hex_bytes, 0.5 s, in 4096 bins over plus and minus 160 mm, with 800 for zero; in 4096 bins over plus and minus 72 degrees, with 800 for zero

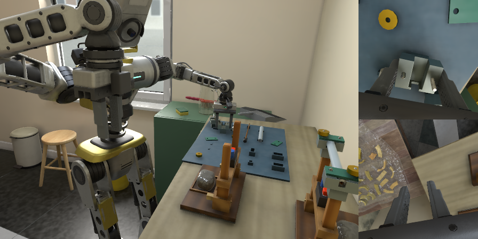R -133 190 463, 0 100 0, 44 0 90, 29. L 241 481 1241, 0 100 0, -98 0 19, 58. Base. Camera 532, 1 34 94, 100 -2 0

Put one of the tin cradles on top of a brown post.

800800800800800800BBF92E7ED6088007FF81190A800800800
